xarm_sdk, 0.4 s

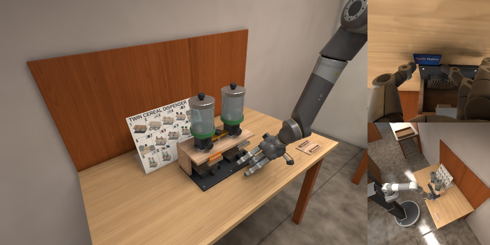R 620 -152 34, 50 1 -86, 0 100 1, 61, tips 0 -43 176, 30 123 158, 0 41 178, -30 125 157. Base. Camera 174 525 678, 76 -44 -48, -54 -84 -8
arm.set_servo_cartesian([619.7, -151.8, 34.4, 179.3, 30.1, 179.5])
arm.set_gripper_position(342)
arm.move_thumb(0.0, -43.2, 175.9)
arm.move_index(30.3, 123.3, 158.4)
arm.move_middle(0.0, 41.3, 178.2)
arm.move_ring(-30.3, 124.5, 157.1)
base.move(0.0, 0.0, 0.0)

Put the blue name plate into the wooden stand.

arm.set_servo_cartesian([618.9, -152.9, 25.4, 179.3, 30.2, 179.4])
arm.set_gripper_position(344)
arm.move_thumb(0.0, -42.9, 175.6)
arm.move_index(30.3, 125.0, 157.1)
arm.move_middle(0.0, 40.8, 178.1)
arm.move_ring(-30.3, 124.2, 156.6)
base.move(-0.1, 0.0, 0.0)
